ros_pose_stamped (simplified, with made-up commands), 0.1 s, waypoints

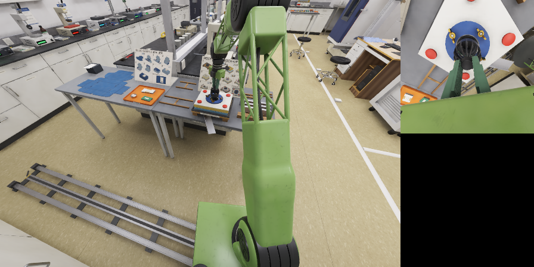R 917 174 193, 0 0 -100, -72 -70 0, 22. Base. Head 5 49. Camera 18 202 704, 66 6 -75, 9 -100 0
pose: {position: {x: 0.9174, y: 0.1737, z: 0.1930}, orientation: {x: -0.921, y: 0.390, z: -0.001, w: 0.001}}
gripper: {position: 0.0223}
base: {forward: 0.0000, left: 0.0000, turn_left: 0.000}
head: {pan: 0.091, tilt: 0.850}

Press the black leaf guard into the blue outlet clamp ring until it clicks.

pose: {position: {x: 0.9168, y: 0.1729, z: 0.1933}, orientation: {x: -0.921, y: 0.390, z: -0.001, w: 0.001}}
gripper: {position: 0.0118}
base: {forward: -0.0001, left: 0.0000, turn_left: 0.000}
